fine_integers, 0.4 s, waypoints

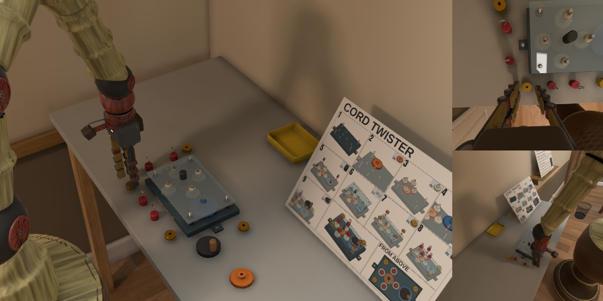R 379 340 48, 1 1 -100, 5 -100 -1, 36. Base. Camera 42 -740 1034, 38 67 -64, 87 -50 -1
37867,33954,4831,-31330,-734,-123,3621,0,0,0

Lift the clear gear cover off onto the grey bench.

42799,30541,8797,-31330,-753,-95,3022,9,8,0
